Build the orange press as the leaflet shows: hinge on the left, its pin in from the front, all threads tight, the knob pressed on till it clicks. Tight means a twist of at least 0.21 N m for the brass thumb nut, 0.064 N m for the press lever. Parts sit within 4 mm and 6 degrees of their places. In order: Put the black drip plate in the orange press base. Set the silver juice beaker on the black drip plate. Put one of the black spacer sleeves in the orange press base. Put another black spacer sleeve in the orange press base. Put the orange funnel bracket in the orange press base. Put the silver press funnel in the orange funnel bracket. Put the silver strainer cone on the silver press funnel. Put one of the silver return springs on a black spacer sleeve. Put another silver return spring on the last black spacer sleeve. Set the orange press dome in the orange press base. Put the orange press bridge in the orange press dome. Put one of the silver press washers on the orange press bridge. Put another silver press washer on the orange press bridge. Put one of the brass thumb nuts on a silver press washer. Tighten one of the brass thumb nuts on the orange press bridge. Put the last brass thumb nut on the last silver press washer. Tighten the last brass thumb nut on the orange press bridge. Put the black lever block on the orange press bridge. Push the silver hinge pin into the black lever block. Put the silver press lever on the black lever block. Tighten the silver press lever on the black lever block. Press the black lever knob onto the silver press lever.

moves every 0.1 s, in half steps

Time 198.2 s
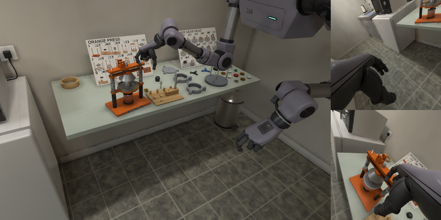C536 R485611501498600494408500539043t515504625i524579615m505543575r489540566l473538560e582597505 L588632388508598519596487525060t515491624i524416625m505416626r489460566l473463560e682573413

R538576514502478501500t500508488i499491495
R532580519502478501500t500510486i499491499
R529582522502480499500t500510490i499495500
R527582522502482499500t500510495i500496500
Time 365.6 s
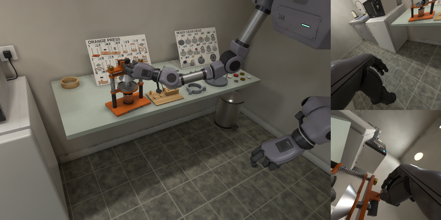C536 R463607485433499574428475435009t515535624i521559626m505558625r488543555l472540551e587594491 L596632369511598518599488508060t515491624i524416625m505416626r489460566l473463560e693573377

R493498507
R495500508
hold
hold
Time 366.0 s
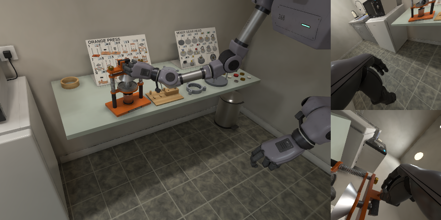C536 R462606487433499574428475435009t515535624i521559626m505558625r488543555l472540551e586593492 L596632369511598518599488508060t515491624i524416625m505416626r489460566l473463560e693573377

hold
hold
R491500509
R484500519
R480498522
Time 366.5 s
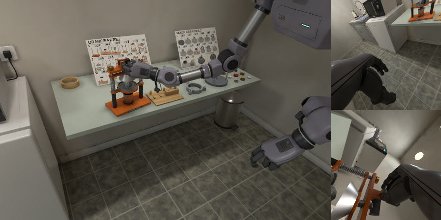C536 R461607488433499574428475435009t515535624i521559626m505558625r488543555l472540551e585593493 L596632369511598518599487508060t515491624i524416625m505416626r489460566l473463560e693573377

R482498520
R486500517
R491500511
R495500506
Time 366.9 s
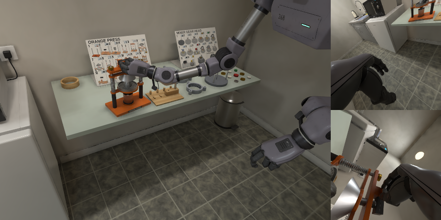C536 R457606492433499574428475435009t515535624i521559626m505558625r488543555l472540551e582592496 L596632369511598518599488508060t515491624i524416625m505416626r489460566l473463560e693573377

hold
hold
R498500502500500502500t503517494i499490497m500493497
Rt501506498i500497499m500498499
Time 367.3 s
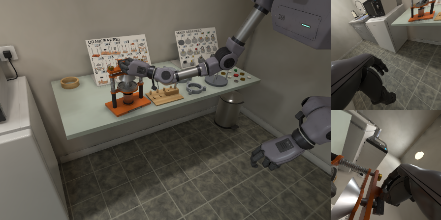C536 R457607492433499574429474435010t515535624i521559626m505559625r488543555l472540551e582592496 L596632369511598518599487508060t515491624i524416625m505416626r489460566l473463560e693573377

Rt500499500i500501500m500501500
hold
Rt500499500i500501500m500501500
Ri500501500m500501500
R500500500t500497500i500503500m500503500
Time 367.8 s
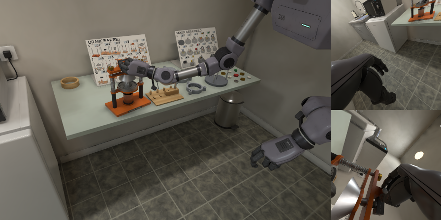C536 R457606493433499574429474435014t515532625i522561626m505560625r488543555l472540551e581592496 L596632369511598518599487508060t515491624i524416625m505416626r489460566l473463560e693573377

Rt500494499i501507499m500508500r500499503l500499502
Rt500493499m500510500r500499505l501498505
Rt500496500i500504500m500506501r500499505l501497506
Rm500501500r500499505l500498506
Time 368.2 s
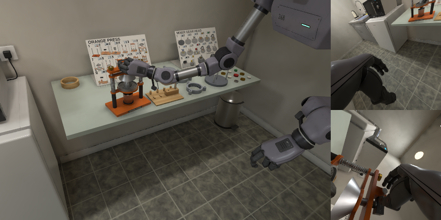C536 R457607493433499574429474435028t515526624i522568625m505569625r488542560l473538556e581592496 L596632369511598518599488508060t515491624i524416625m505416626r489460566l473463560e693573377

R507500493498500500500t500497500i500503500m500502500r500499505
R522500478496500500500t500494500i501506500m500506500r500499504
R536502475490502495500t500491500i501510500m500509500r500499503l500500501
R543504490479506490500t500492500m500508500r500499502
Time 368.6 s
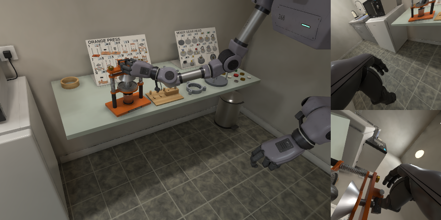C536 R462607489434505575427472437041t514519624i523575626m505576625r489541565l473537559e586593493 L596632369511598518599487508060t515491624i524416625m505416626r489460566l473463560e693573377

R545508508469508485500m500504500
R550512527465510483500i500502500
R559516539462510480500
R566518552460512480500
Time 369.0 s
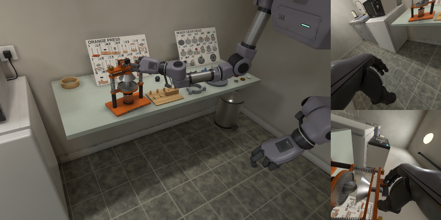C536 R474611496441534573419467451048t514516624i523578626m505578625r489540566l473537559e598596491 L596632369511598518599487508060t515491624i524416625m505416626r489460566l473463560e693573377

R567522560461512482500
R568524564461512484500
R570524567461514482500
R570526565460512480500
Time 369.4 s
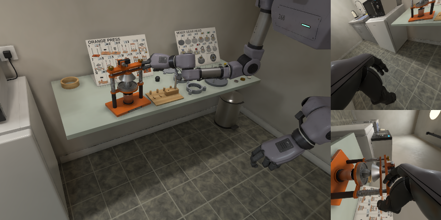C536 R489617509453562563412466468048t514516624i523578626m505578625r489540566l473537559e611598495 L596632369511598518599487508060t515491624i524416625m505416626r489460566l473463560e693573377

R568528564460512480500
R568528564462510480500
R567528562460508478500
R568526564458508476500
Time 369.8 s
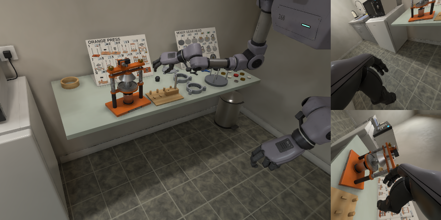C536 R505624522468584543405473483048t514516624i523578626m505578625r489540566l473537559e622595511 L596632369511598518599487508060t515491624i524416625m505416626r489460566l473463560e693573377

R564522564460508476500
R563520560462508474500
R559518556462508474500
R555520553464508475500
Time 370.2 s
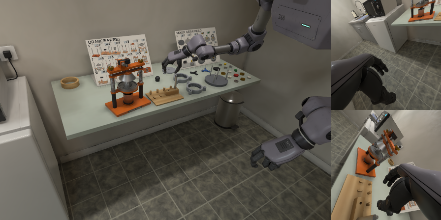C536 R519629534486597518401487494048t514516624i523578626m505578625r489540566l473537559e628582541 L596632369511598518599487508060t515491624i524416625m505416626r489460566l473463560e693573377

R546520548468506475500
R538520542472506479500
R529516533479504484500
R515508515489502491500
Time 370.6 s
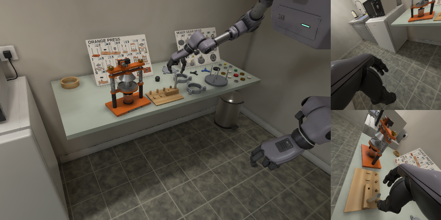C536 R526633541499600502400499498048t514516624i523578626m505578625r489540566l473537559e626562563 L596632369511598518599487508060t515491624i524416625m505416626r489460566l473463560e693573377

hold
hold
hold
R500522500t501503500i500496500m500497500
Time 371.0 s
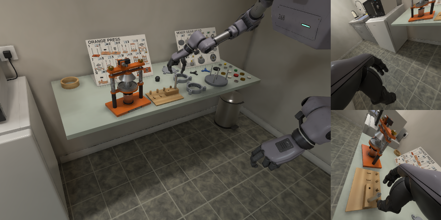C536 R527633541501600500400501498048t514516624i523578626m505578625r489540566l473537559e626560564 L596632369511598518599488508060t515491624i524416625m505416626r489460566l473463560e693573377

R500542500t501505500i499495500m500495500
R502550498i499495500
R500546500t500504500i499494500m500495500
R500542500t500504500i499494500m500495500
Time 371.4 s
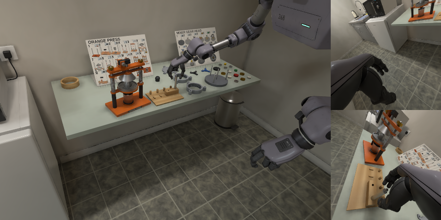C536 R527644541501600500400501499036t515521624i523571626m505572625r489540566l473537559e628571555 L596632369511598518599488508060t515491624i524416625m505416626r489460566l473463560e693573378

R500538498i499494500
R500534500t500503500i499494500m500495500
R500530500t500504500i499494500m500495500
R500524500i499494499
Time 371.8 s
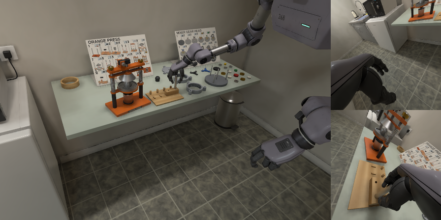C536 R527651541501600500400501499025t515525624i522564626m505566625r489540566l473537559e628576549 L596632369511598518599488508060t515491624i524416625m505416626r489460566l473463560e693573378

R500518500t500504500i499494499m500495500
Rt500504500i499494500m500495500
Rt500504500m500495500
Rt500504500i500496500m500495500
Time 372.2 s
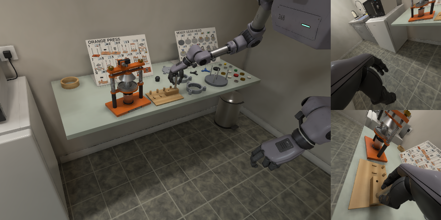C536 R527652541501600500400501499015t515529624i521557626m505560625r489540566l473537559e628578547 L596632369511598518599488508060t515491624i524416625m505416626r489460566l473463560e693573377

Rt500504500i499494500m500495500
Rt500504500m500495500
Rt499500500i500499500m500495500
Rm500495500
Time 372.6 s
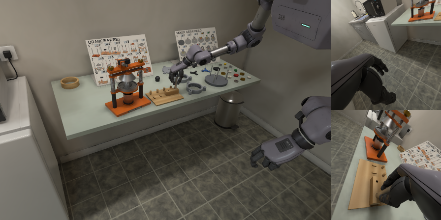C536 R527652541501600500400501499010t515530625i521555626m505554625r489540566l473537559e628578547 L596632369511598518599488508060t515491624i524416625m505416626r489460566l473463560e693573377

Rt500503500i500499499m500497500
Rt501511497i499492497m500498498r500500499l500500499
Rt502516496i499489497m500496497r500500497l500500497
Rt502516495m500495497
R500496500i499489496r500500497
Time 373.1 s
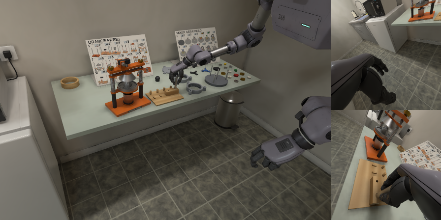C536 R527652541501600500400501499006t515533624i521555626m505553625r489540564l473537557e628578547 L596632369511598518599488508060t515491624i524416625m505416626r489460566l473463560e693573377

R500482500i499489496r500500497l500500498
R500468500l500500498
R500460502r500500497l500500498
R498460500502498500500t502516495i499488496m500495497r500500497l500501498
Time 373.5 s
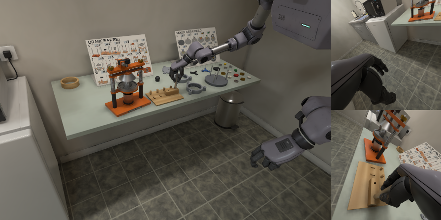C536 R527648541500600500400500499006t515533624i521554626m505553625r489540561l473537555e628574551 L596632369511598518599488508060t515491624i524416625m505416626r489460566l473463560e693573377

R488452497502492500500t503518494i499487495m500494497l500501498
R473442491502486498500t503520493i499486494m500493496r500501497l500501498
R447430487504478498500l500501498
R427424481504472500500
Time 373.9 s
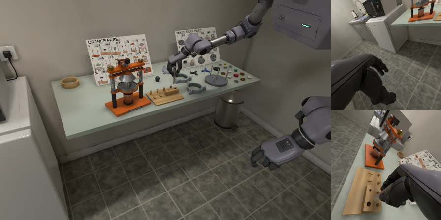C536 R521635539501600502401501489006t515533624i521554626m505552624r488541557l473539552e622568558 L596632369511598518599487508060t515491624i524416625m505416626r489460566l473463560e693573377

R420424479504472500500r500501499l500501499
R417422480504474500500
R417424482504474500500
R417422482504474502500
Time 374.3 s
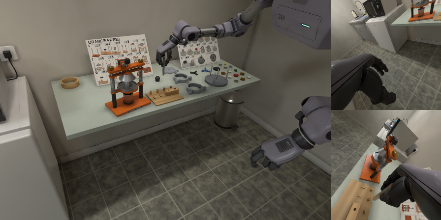C536 R504619535500600506405501469005t515533624i521554626m505552624r488542556l472540551e606569558 L596632369511598518599488508060t515491624i524416625m505416626r489460566l473463560e693573377

R417420482504474502500
R421424485504474502500
R417420480502472502500
R420422475502472502500
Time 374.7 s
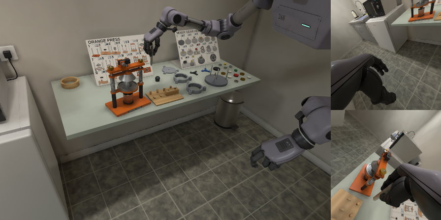C536 R486602531497600507413501451005t515533624i521554626m505552624r488542556l472540551e586571550 L596632369511598518599488508060t515491624i524416625m505416626r489460566l473463560e693573378

R423426469500472500500
R423428459498472500500
R427436445498474498500
R432446432498472498500
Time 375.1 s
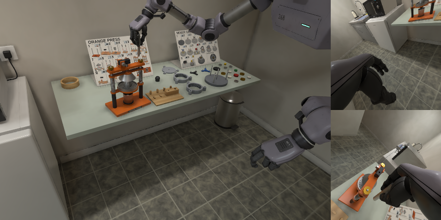C536 R469587522496600505425500434005t515533624i521554626m505552624r488542556l472540551e563569534 L596632369511598518599488508060t515491624i524416625m505416626r489460566l473463560e693573378

R439462420496470496500
R449476419496472496500
R464492432496478496500
R478502452498484496500
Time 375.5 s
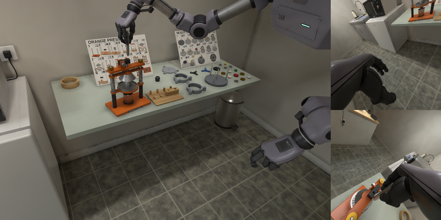C536 R459582506499600502440500420005t515533624i521554626m505552624r488542556l472540551e546561516 L596632369511598518599488508060t515491624i524416625m505416626r489460566l473463560e693573378

R490504477
R499502492
hold
hold
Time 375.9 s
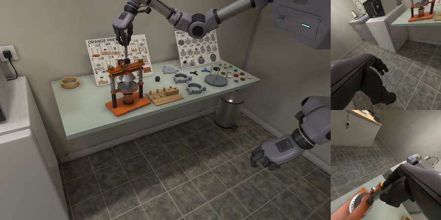C536 R458583503499600502443501418005t515533624i521554626m505552624r488542556l472540551e544560513 L596632369511598518599487508060t515491624i524416625m505416626r489460566l473463560e693573377

R498502502496500500500
R498504502492500499500
R498504502492502497500m500494497r500501500l500501500
R500506500494502497500
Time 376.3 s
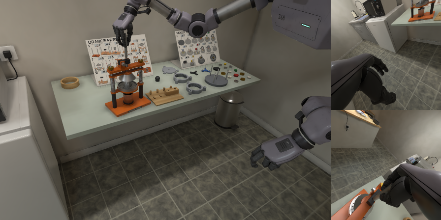C536 R457583503501600498443498418005t515533624i521554626m505552624r488542556l472540551e544559514 L596632369511598518599487508060t515491624i524416625m505416626r489460566l473463560e693573377

R500506500496500500500
R500506502
R500506502
R500506500
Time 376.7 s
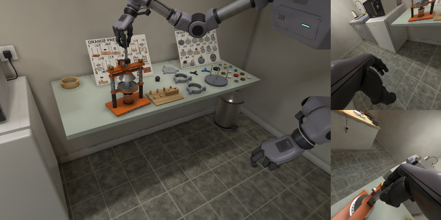C536 R457585503501600496443497418005t515533624i521554626m505552624r488543556l472540551e545560515 L596632369511598518599487508060t515491624i524416625m505416626r489460566l473463560e693573377

hold
hold
R500504500500502500500t504519494m500495498
R500504500500510500500t503518494i499487495m500496498
R500506500500542500500t503517494
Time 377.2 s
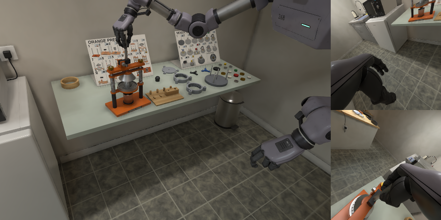C536 R457585503500600496441497419005t515533624i521554626m505552625r488543556l472540551e545560515 L596632369511598518599488508060t515491624i524416625m505416626r489460566l473463560e693573377

R500506500500578500500i499488495m500497498
R502506498500594500500t503516495
R500506498500600500500t503515495
R500506500500600500500
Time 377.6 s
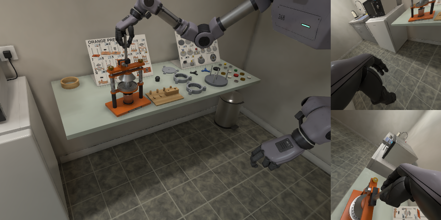C536 R457585503498600496404497471006t515533624i521554626m505553624r488543556l472540551e553572509 L596632369511598518599487508060t515491624i524416625m505416626r489460566l473463560e693573377

R500504500500600500500i499488496m500497499
R502504500502602500500
R502504498502602500500
R502504498502600500500
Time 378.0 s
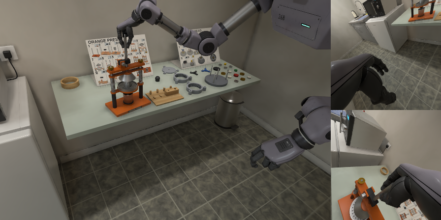C536 R457585503496600498410497543006t515533624i521554626m505553625r488543556l472540551e554574492 L596632369511598518599487508060t515491624i524416625m505416626r489460566l473463560e693573378

R500506498502600498500
R500504498502600498500
R502504498502598498500
R502504498502598498500
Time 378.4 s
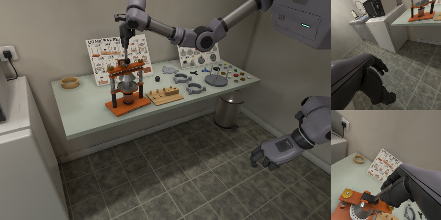C536 R457585504496600501454498589006t515533624i521554626m505553625r488543556l472540551e546564481 L596632369511598518599488508060t515491624i524416625m505416626r489460566l473463560e693573378

R502504498502592500500
R502504498502558500500
R502504500502522498500
R502504500
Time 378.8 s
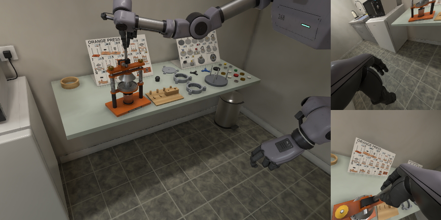C536 R457585504497600504505496600006t515533624i521554626m505553625r488543556l472540551e538551479 L596632369511598518599488508060t515491624i524416625m505416626r489460566l473463560e693573377

hold
Rt503511497i499491497m500498499
Rt501504499i500497499m500499500
R502504500498498500500t500499500i500501500m500501500
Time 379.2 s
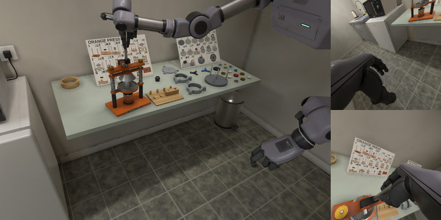C536 R457585504497600504505496600007t515533624i521555627m505553625r488543556l472540551e538551478 L596632369511598518599488508060t515491624i524416625m505416626r489460566l473463560e693573377

hold
R500504500500490500500t500499500i500501500m500501500
R498504498502454498500i500501500m500502500
R500504498502416496500t500497500i500503500m500504500
